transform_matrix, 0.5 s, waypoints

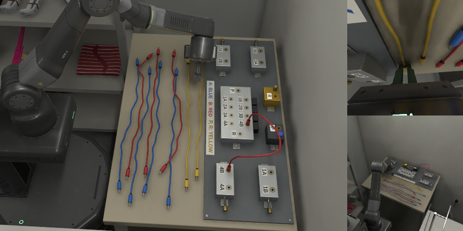R 628 261 816, 0 64 -77, -100 1 0, 10. Base. Camera 584 -811 1948, -3 57 -82, 100 5 0
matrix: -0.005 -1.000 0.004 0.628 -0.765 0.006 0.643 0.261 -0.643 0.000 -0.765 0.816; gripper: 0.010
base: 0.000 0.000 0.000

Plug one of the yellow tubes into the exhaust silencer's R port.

matrix: 0.047 -0.998 -0.037 0.628 -0.801 -0.060 0.596 0.262 -0.597 0.001 -0.802 0.841; gripper: 0.000
